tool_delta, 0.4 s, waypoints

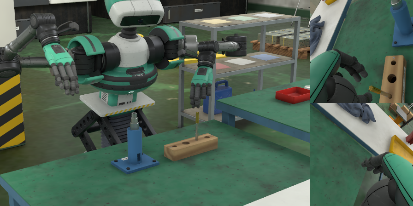R -280 433 1564, 0 100 0, 61 0 -79, 96, tips 15 -12 123, 21 106 124, 4 106 125, -13 107 122, -28 104 102. L 157 579 1857, 0 100 -1, 30 1 95, 28, tips 15 -25 125, 23 -69 126, 6 -68 125, -10 -40 66, -21 -39 60. Camera 1534, 0 30 95, 100 0 0

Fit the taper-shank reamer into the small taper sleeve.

R500500500 L498499531499500500499t500500500m500500500r500500500l500500500
